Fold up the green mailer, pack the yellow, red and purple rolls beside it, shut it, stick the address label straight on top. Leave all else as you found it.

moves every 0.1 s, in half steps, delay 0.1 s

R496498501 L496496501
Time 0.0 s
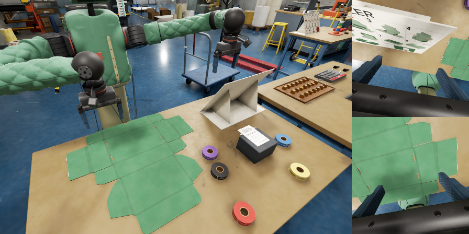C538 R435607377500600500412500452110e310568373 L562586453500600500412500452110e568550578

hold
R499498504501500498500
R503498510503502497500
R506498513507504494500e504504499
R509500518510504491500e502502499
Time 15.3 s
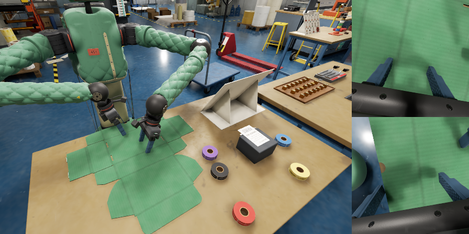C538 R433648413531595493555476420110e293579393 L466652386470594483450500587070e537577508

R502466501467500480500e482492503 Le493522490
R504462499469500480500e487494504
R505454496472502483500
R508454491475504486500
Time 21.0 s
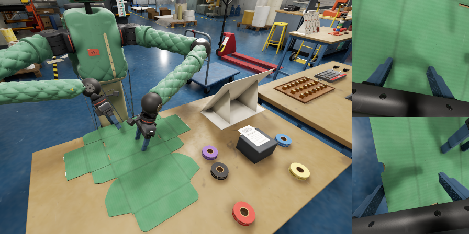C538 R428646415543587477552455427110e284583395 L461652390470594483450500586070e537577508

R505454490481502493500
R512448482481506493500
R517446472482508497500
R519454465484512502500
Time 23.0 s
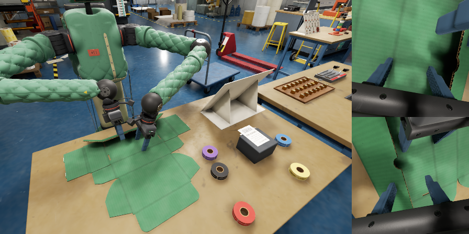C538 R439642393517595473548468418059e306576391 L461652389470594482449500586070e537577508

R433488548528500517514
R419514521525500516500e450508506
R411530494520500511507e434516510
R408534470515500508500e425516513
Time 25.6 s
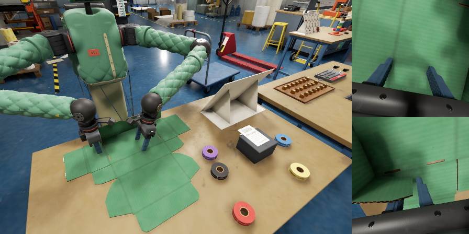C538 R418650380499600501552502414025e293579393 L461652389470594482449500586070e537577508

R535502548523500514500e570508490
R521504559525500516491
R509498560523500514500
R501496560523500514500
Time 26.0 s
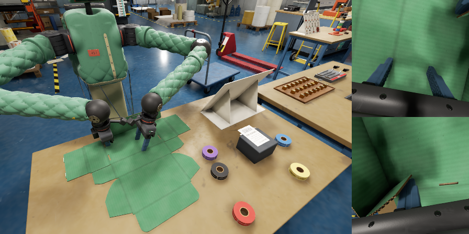C538 R425651390489598517551520416000e305580391 L461652389470594482449500586070e537577508

R496498551515500510500
R492500538507500504500
R494498523
R497496503499500498510
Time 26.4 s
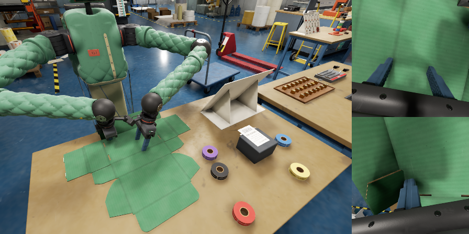C538 R424651399484595526549531419000e308582391 L461652389470594482449500586070e538577508

R501496468490500495500
R500494435480502489535e490490501
R477488411470504482500e454484505
R450480404465512479520e420484510
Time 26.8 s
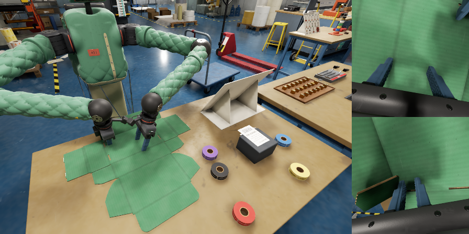C538 R423650388491599514550517415035e303580392 L461652389470594482449500586070e537576508

R441480423471532485500e422492512
R452484455486552494500e453500509
R464490475495566497500e471502506
R469490480499568498509
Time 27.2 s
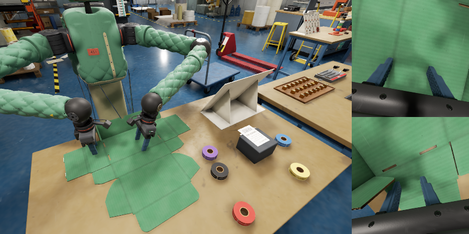C538 R412647376500600502521502402039e288577394 L461652389470594482449500586070e537576508

R472496483500568500500
R473494479500568500514
R475500478502568499500e490506503
R478504475502566499517e492504502
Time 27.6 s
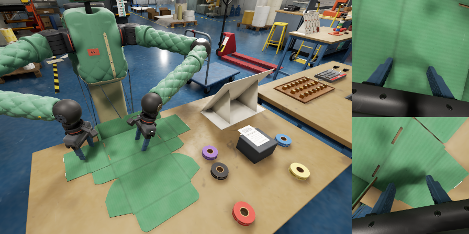C538 R407647373501600502479502402062e284578395 L461652389470594482449500586070e537577508

R480506474502566501500e496506501
R485506475500566500519
R485508471500568500500
R485510471502566499512
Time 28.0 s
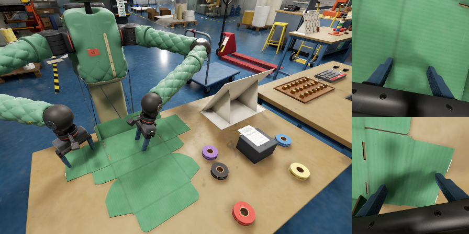C538 R403648367502600503436504423098e280579396 L461652389470594482449500586070e537577508

R487510475502558499500
R491506482500544500500e506504498
R495502489500524500500
hold
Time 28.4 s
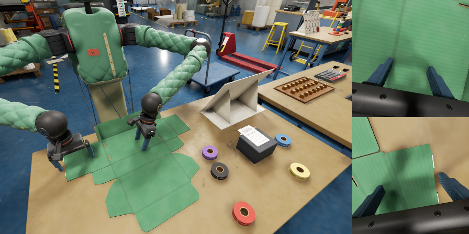C538 R401650362504600503412505453110e279580397 L461652389471594482449500586070e537577508

hold
R501496504498500501500
hold
hold
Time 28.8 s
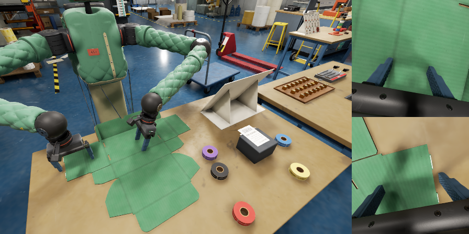C538 R401651362504600502412504453110e278580397 L461652389470594482449500586070e537577508

R501504502
R502512501
R505510503
R508502506
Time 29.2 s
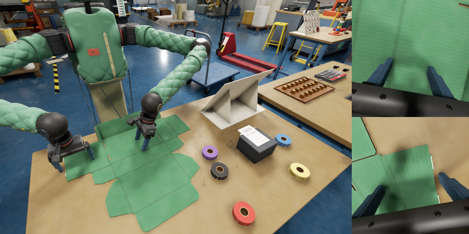C538 R401652362503600502412504453110e279580397 L461652389470594482449500586070e537577508

R510498507
R510498507
R510498507
R508498506
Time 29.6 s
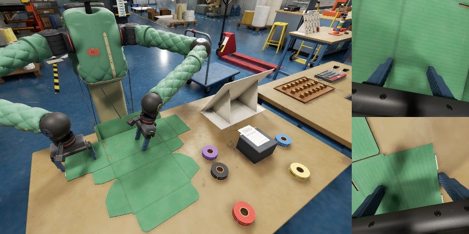C538 R402653363503600502412504453110e280581396 L461652389470594482449500586070e537577508

hold
hold
R506494507511500503500
R506492507521498509500
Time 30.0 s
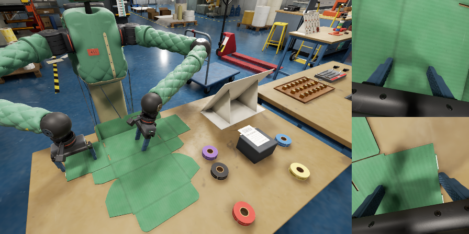C538 R403652363502600504412503453110e281581396 L461652389471594482449500586070e538577508

R508492506526498511500
R506494507526496511500
R503494510520486505500
R499492513512476497500
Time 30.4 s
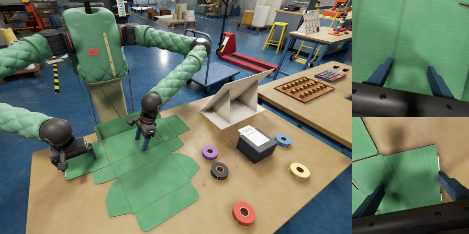C538 R402652363493598520413504452110e287581394 L461652389471594482449500586070e538577508

R499484511512478482500e492510502
R500478508519486472500e479516506
R501474504524494466500
R501472502524498466500
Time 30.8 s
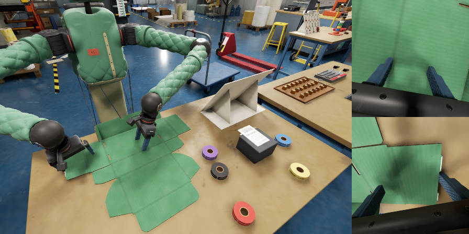C538 R401648364506595532421524443110e282584396 L461652389471594482449500586070e538577508

R502468501520500467500
R503464503518500470500
R505458505517500472500
R509454508514500475500
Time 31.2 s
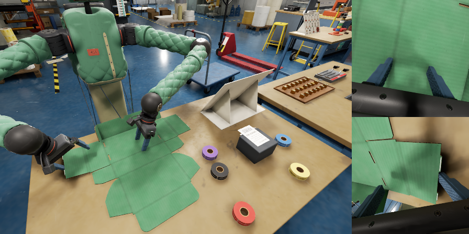C538 R401643364523588542427544448110e276587398 L461652389471594482449500586070e538577508

R520444513506504477500e494500502
R532434518501508483500
R544430525498510486500
R554432530496512487500
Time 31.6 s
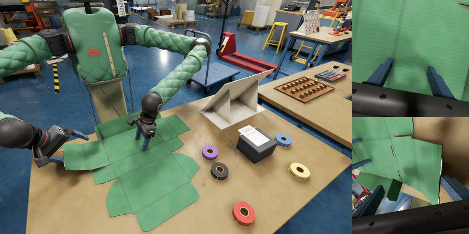C538 R405631366535583544432555452110e273586399 L461652389470594482449500586070e538577508

R565438540492516488500
R575444545490516493500e528484490
R586454552488516495500e545478483
R593464555487514498500e559478481 Le492516486
